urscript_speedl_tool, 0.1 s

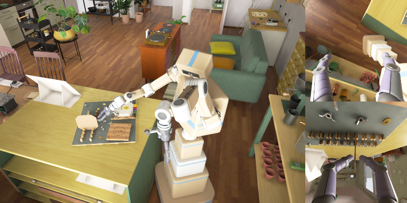R -431 1106 1174, -76 65 -5, 6 -1 -100, 14, tips 0 -16 146, 0 15 147. L 41 798 636, 0 100 0, -22 0 98, 126, tips 0 75 146, 0 -74 147. Base. Camera 1241, -1 63 78, 100 1 0

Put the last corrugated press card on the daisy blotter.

speedl(in_tool([0.002, -0.012, 0.001, 0.00, 0.00, 0.00]), a=5) # right
rq_move(226) # right
set_thumb([0.000, 0.000, 0.000]) # right
set_index([0.000, 0.000, 0.000]) # right
speedl(in_tool([0.000, 0.000, 0.000, 0.00, 0.00, 0.00]), a=5) # left
rq_move(0) # left
set_thumb([0.000, 0.000, 0.000]) # left
set_index([0.000, 0.000, 0.000]) # left
set_base([0.000, 0.000, 0.00])
